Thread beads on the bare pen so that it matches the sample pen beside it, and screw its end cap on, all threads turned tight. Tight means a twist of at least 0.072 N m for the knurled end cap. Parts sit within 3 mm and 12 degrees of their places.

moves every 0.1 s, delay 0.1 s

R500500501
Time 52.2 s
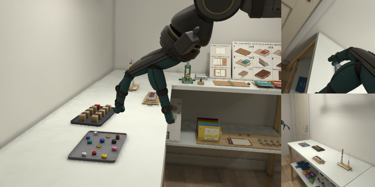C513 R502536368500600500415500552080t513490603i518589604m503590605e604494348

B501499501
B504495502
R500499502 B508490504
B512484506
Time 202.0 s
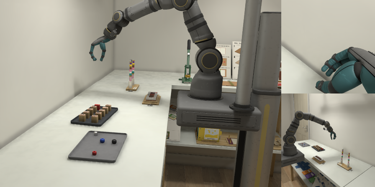C513 R449543596499600500402499521019t513523605i520555605m506555605e544474562

R492499426499492500500
R496500426499491500500
R501500426500491500500
R506500426500491499500
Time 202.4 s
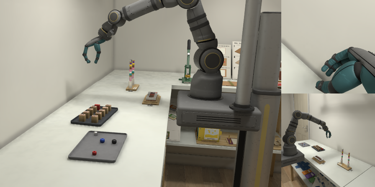C513 R447543573499600500401499512019t513523605i520555605m506555605e547473556

R510499426500492500500
R513499427500492500500
R515500427500492500500
R515501427499492500500
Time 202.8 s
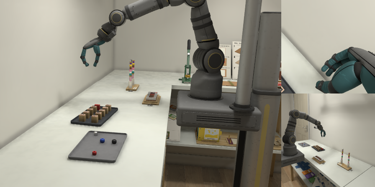C513 R451543549499600500400499503019t513523605i520555605m506555605e552471553

R515506428499492499500
R515511429499492499500
R514518430500492500500e498503480
R514526433500493500500
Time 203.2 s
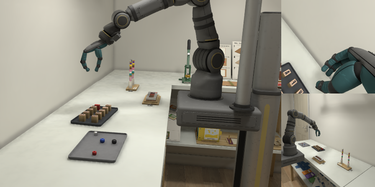C513 R456547523500600500400500493019t513523605i520555605m506555605e553471549

R513533435500493500500
R513538439500492500500
R512541441500492500500
R512543441499492500500
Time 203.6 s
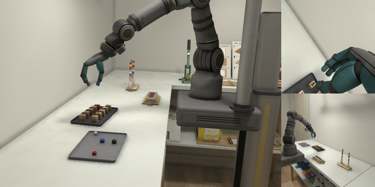C513 R460557506500600500401500486019t513523605i520555605m506555605e550474540

R512544442499493500500
R512545444499493500500
R510542453500494500500
R507538467
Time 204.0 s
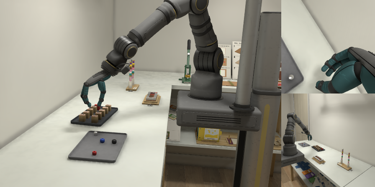C513 R464571488500600500402500479019t513523605i520555605m506555605e546481528

R504529481499497501500
hold
hold
R500502500
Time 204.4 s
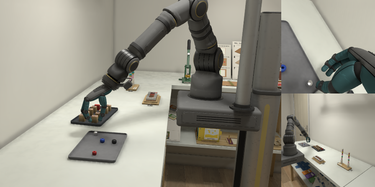C513 R465578483500600500403499476019t513523605i520555605m506555605e545484523

R500501501500500500500
R500500501
hold
R500503501
R501511502
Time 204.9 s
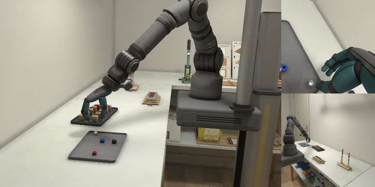C513 R465579483500600500403499476019t513523605i520555605m506555605e545485522

R502520502500500499500
R503526502
R502526502
R501522502
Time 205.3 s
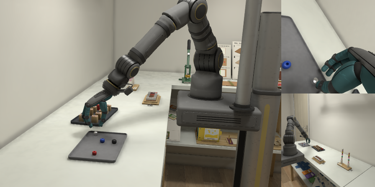C513 R466586483500600500403500476019t513523605i520555605m506555605e543488519

R500515501
R500508501500500500500
hold
hold
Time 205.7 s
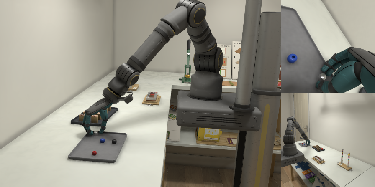C513 R466590483500600500403500476019t513523605i520555605m506555605e543490517

Rt500505500i500496500m500495500
hold
Rt500505500i500496500m500495500
Rt500505500i500496500m500495500
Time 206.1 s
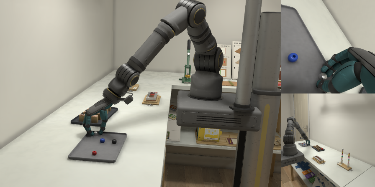C513 R466590483500600500403500476012t513527605i520552605m506551605e543490517

Rt500505500i500496500m500495500
Rt500501500i500495500m500495500
Rt500504498i500499499m500499499
Rt500509497i499497499m499497498
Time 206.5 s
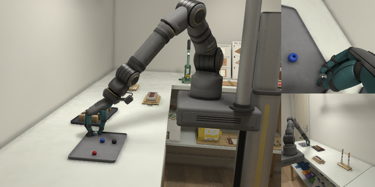C513 R466590483500600500403500476007t513528605i520549606m506547606e543490517

Rt501515495i499496498m499496497
R500500501t501514495i499495498m499494497
Ri499493498
Rm500494497
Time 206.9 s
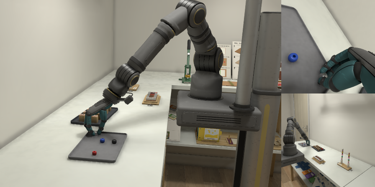C513 R466590483500600500403500476004t513532604i520550605m505548605e543490517

hold
Ri498493497
hold
hold
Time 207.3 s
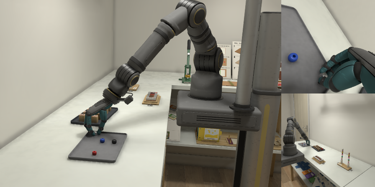C513 R466590483500600500403500476004t513532604i520549605m505548605e543490517

hold
hold
R500499502
hold
hold
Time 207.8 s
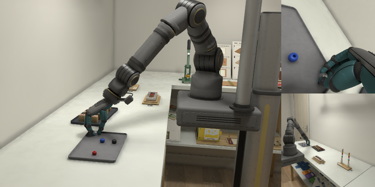C513 R466590483500600500403500476004t513531604i520549605m505547605e543490517

hold
hold
R500495501
R500489501
R500478502
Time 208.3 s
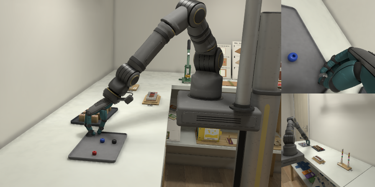C513 R466589483500600500403500476004t513531604i520549605m505547605e543489518

R500467504
R498456513500502500500
R495449524500503500500
R492446537500505500500
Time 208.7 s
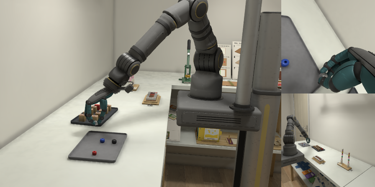C513 R465577486500600500403500478004t513531604i520549605m505547605e546483525

R491445545500506500500
R490446550500507500500
R490447553501507500500
R489448554501507499500t500511496
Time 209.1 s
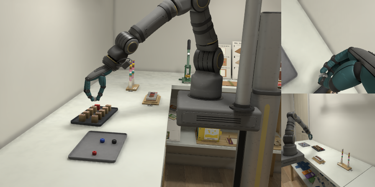C513 R462560501500600500401500484004t513531604i520549605m505547605e550475537

R489450556500508499500
R488455560500508500500
R487462564500508500500
R486472568500508500500
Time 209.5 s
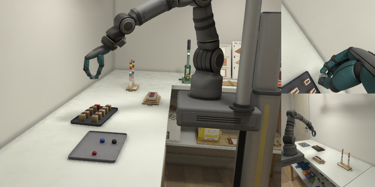C513 R458545519500600500400500493004t513531604i520549605m505547605e554471547

R485481570500508500500
R485489573500507500500
R485495574501507500500
R485498575501507500500
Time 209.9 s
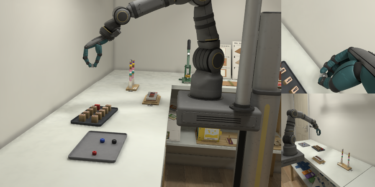C513 R453540542500600500400500501004t513531604i520549605m505547605e555471552

R485499575501508500500
R487499575500508500500
R489500575500509500500
R493500576500508500500
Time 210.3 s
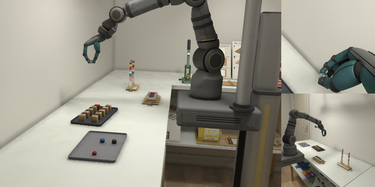C513 R449540568500600500401500511004t513531604i520549605m505547605e550472554

R497500576500508501500
R502499576500508501500
R507500576501508501500
R511499575501508500500
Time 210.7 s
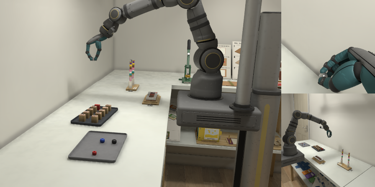C513 R449540592500600500402500519004t513531604i520549605m505547605e546473559

R515500574501508500500
R519500573500508500500
R522500572500508500500
R525499571500508500500
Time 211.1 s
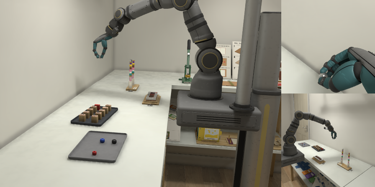C513 R454540612500600500404500527004t513531604i520549605m505547605e543475565

R528500570500507500500e493507520
R531499569501507501500e494508521
R533500568501507500500
R535500567501507500500
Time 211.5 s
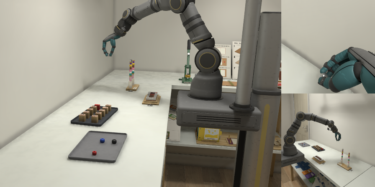C513 R465540637500600500406500535004t513531604i520549605m505547605e541478572

R535499566500507500500
R536500566500507500500
R537500566500507500500
R537500566501507500500
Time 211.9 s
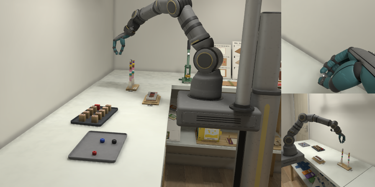C513 R474540656500600500409500541004t513531604i520549605m505547605e540482581

R537500566501507500500
R536500565501507500500
R535501562500507501500t499511496i498493497
R529505552500506501500
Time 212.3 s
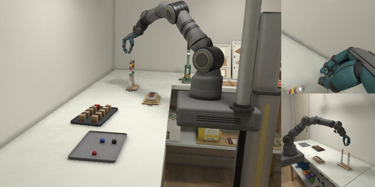C513 R486540677500600500412500548004t513531604i520549605m505547605e540490594

R522509538500505501500
R513508522
R506505511
hold
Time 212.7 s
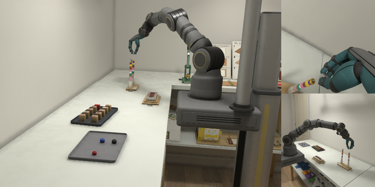C513 R492542686499600500415500552004t512531604i519549604m505547605e541496601

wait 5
R499500499
hold
hold
R500499499
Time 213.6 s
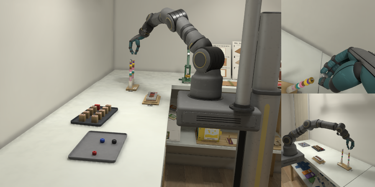C513 R492542686499600500415499552004t512531604i519549604m505547605e541496601

hold
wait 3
R499500499 B500499500
R499500497 B500498500
R499500495 B500496500
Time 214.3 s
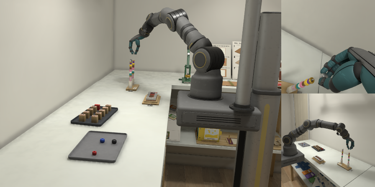C513 R492543686499600500415499552004t512531604i519549604m505547605e541495601

R499500493 B500494500
R499500491 B500492500
R498500489 B500491500
R498499487 B500490500
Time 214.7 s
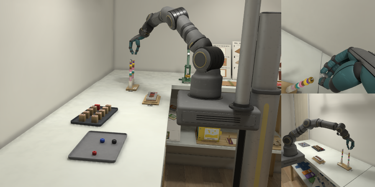C513 R492543687499600500415499552004t512531604i519549604m505547605e542493602

R498499486 B500489500
R498499484 B500487500
R497500483 B500486500
R497500481 B500485500
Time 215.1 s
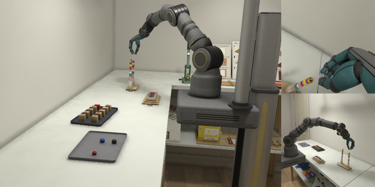C513 R492542687499600500415499552004t512531604i519549604m505547605e543489603

R497500480t501512496i499493498 B500484500
R497500479 B500484500
R497500478 B500484500
R497500477 B500483500
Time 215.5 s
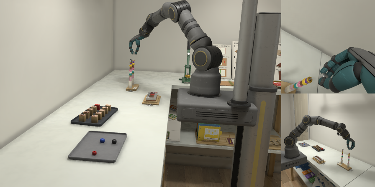C513 R492543688499600500415499552004t512531604i519549605m505547605e544484604

R497500477e501488482 B500483500
R497500478499500499500 B500483500
R497499478 B500484500
R497499479 B500484500
